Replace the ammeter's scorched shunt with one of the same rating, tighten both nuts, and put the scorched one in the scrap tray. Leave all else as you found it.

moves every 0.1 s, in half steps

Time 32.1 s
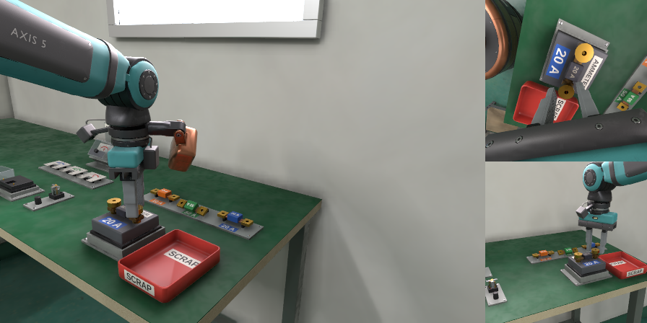C518 R452570386500600500495500600034

R498498499500620500500
R498498499500582500500
hold
hold
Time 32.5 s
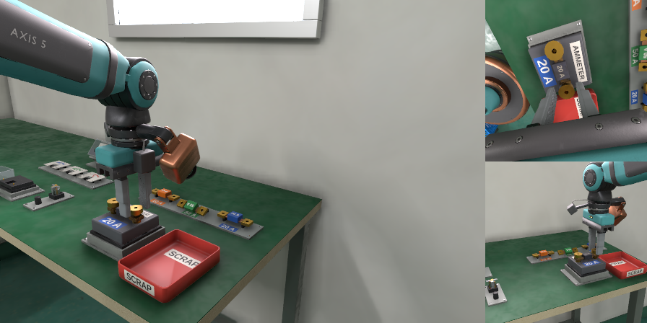C518 R452570386500600500558500582034

R500496497500500500466
hold
hold
R498498499
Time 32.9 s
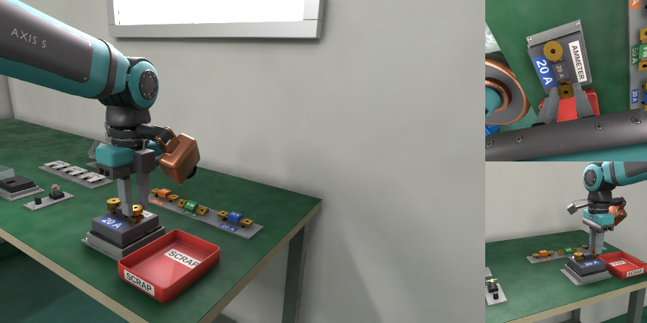C518 R452570386500600500558500581025

R498498499500492500500
R498498499498454499500
R500498497500410500500
R500496497500378500500
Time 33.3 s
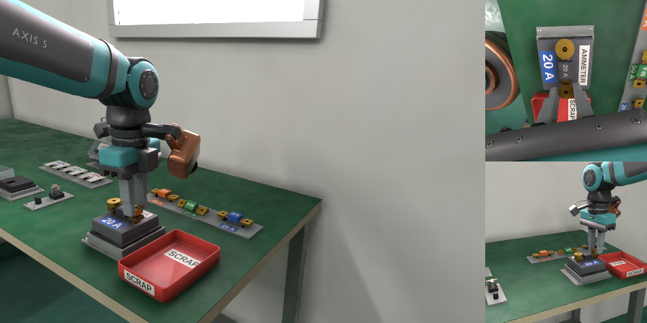C518 R452570386500600500526500596025

R500496497500370500500
R498496499500368500500
R498496499500368500500
R498496499500368500500
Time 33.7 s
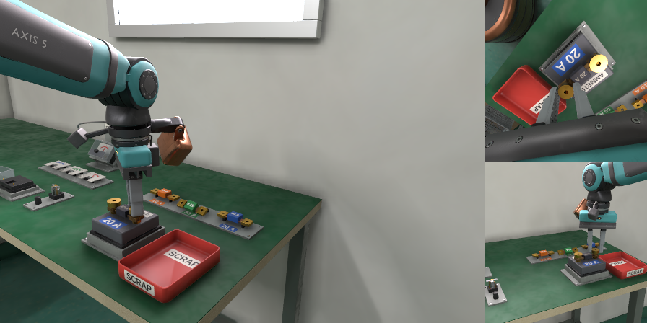C518 R452570386500600500446501584025

R500498497500368500500
R500498497500368500500
R500498497500368500500
R500496497500368500500
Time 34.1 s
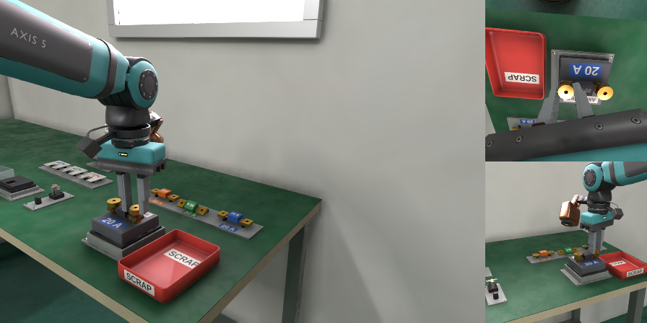C518 R452570386500600500401500516025

R500496497500368500500
R500496497500368500500
R500496497500368500500
R498498499500368500500
